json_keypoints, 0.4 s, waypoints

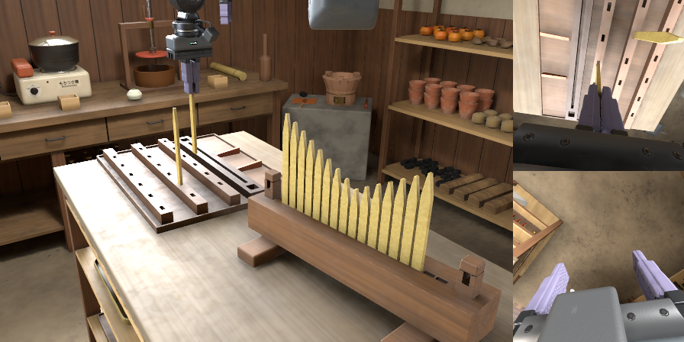R 397 -431 1193, 0 0 -100, 0 -100 0, 94. L 368 366 1113, 0 0 -100, 81 59 0, 6. Base. Camera 114 1488 1376, 8 -92 -39, -100 -9 -1
{"right": {"points": [396.6, -430.9, 1313.0, 396.7, -373.8, 1193.1, 396.6, -487.8, 1193.0]}, "left": {"points": [367.5, 366.3, 1233.3, 378.4, 373.8, 1113.3, 357.5, 358.4, 1113.3]}, "base": [0.0, 0.0, 0.000]}

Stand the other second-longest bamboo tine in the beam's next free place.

{"right": {"points": [396.6, -430.8, 1313.0, 396.6, -373.7, 1193.0, 396.6, -487.7, 1193.0]}, "left": {"points": [266.4, 471.8, 1257.1, 274.1, 477.8, 1137.1, 258.3, 465.5, 1137.2]}}
